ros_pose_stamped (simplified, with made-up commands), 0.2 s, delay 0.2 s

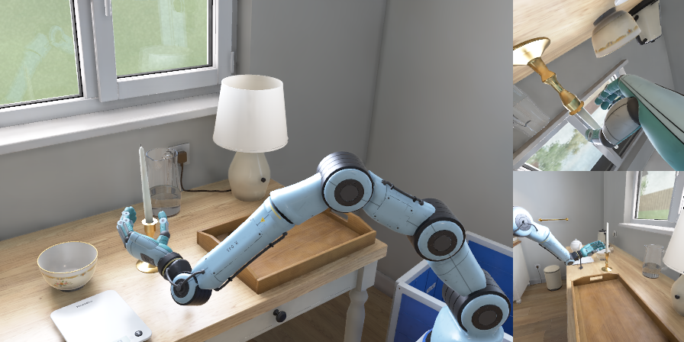R 711 -711 173, -59 -70 40, 74 -67 -7, 56, tips 18 19 148, 25 95 150, 5 92 149, -15 93 145, -33 96 130. Camera 1404 346 869, -66 -63 -41, -70 71 4
pose: {position: {x: 0.7109, y: -0.7114, z: 0.1727}, orientation: {x: 0.488, y: 0.249, z: -0.772, w: 0.321}}
gripper: {position: 0.0565}
thumb: {thumb_x: 0.0177, thumb_y: 0.0192, thumb_z: 0.1484}
index: {index_x: 0.0251, index_y: 0.0948, index_z: 0.1497}
middle: {middle_x: 0.0050, middle_y: 0.0923, middle_z: 0.1493}
ring: {ring_x: -0.0148, ring_y: 0.0929, ring_z: 0.1450}
little: {little_x: -0.0329, little_y: 0.0956, little_z: 0.1302}

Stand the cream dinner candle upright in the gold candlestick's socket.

pose: {position: {x: 0.7298, y: -0.6716, z: 0.1907}, orientation: {x: 0.489, y: 0.249, z: -0.772, w: 0.321}}
gripper: {position: 0.0703}
thumb: {thumb_x: 0.0179, thumb_y: 0.0124, thumb_z: 0.1484}
index: {index_x: 0.0252, index_y: 0.0993, index_z: 0.1487}
middle: {middle_x: 0.0050, middle_y: 0.0989, middle_z: 0.1493}
ring: {ring_x: -0.0148, ring_y: 0.0999, ring_z: 0.1450}
little: {little_x: -0.0326, little_y: 0.1024, little_z: 0.1302}
